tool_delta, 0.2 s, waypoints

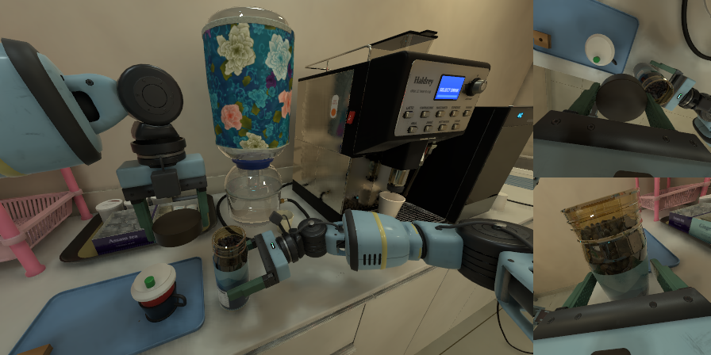R -80 346 290, -93 22 -29, -29 0 96, 95. L -156 198 262, 1 100 0, 90 -1 43, 76. Base. Head -17 22. Camera 434, 0 38 93, 100 0 0

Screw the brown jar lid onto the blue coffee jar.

R500500500499500500460 L500500500500500500490 B500500500
